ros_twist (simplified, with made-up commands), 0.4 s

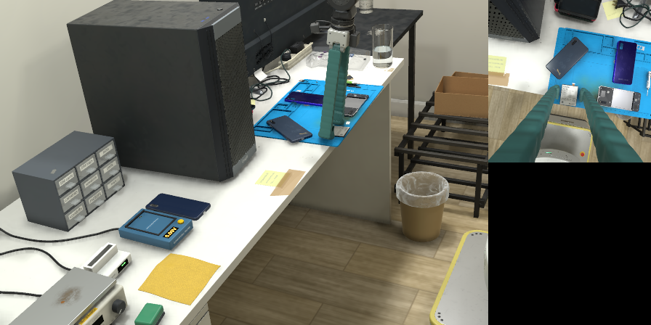R 677 52 28, 14 1 -99, 7 -100 0, 74. Camera -45 1710 922, 47 -74 -48, -87 -48 -11

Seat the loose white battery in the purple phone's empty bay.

twist: {linear: {x: 0.001, y: 0.000, z: -0.005}, angular: {x: 0.01, y: 0.00, z: 0.00}}
gripper: {position: 0.064}
